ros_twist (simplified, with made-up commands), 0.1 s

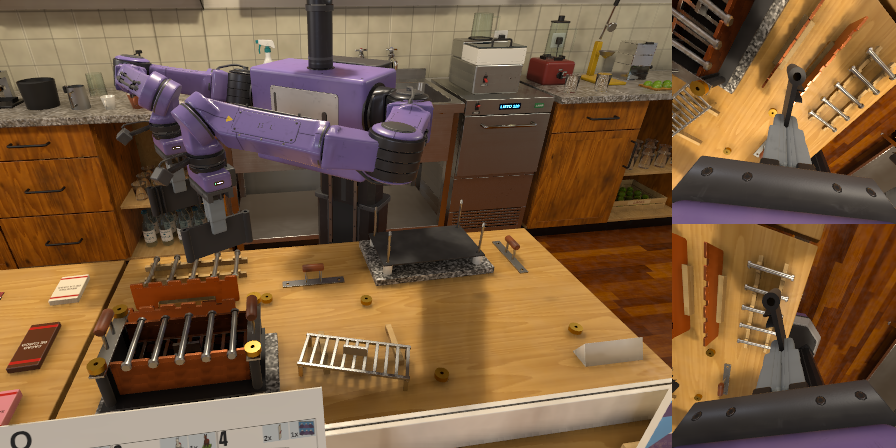R 394 -177 216, -1 -1 -100, -40 -92 1, 4. L 481 35 216, -1 0 -100, -39 -92 0, 4. Base. Camera 984 622 636, -74 -46 -49, -53 85 0

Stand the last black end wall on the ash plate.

right_twist: {linear: {x: -0.001, y: 0.004, z: 0.003}, angular: {x: 0.00, y: 0.00, z: 0.00}}
right_gripper: {position: 0.000}
left_twist: {linear: {x: -0.002, y: 0.004, z: -0.009}, angular: {x: -0.01, y: -0.05, z: -0.01}}
left_gripper: {position: 0.000}
cmd_vel: {linear: {x: -0.125, y: -0.002}, angular: {z: 0.34}}
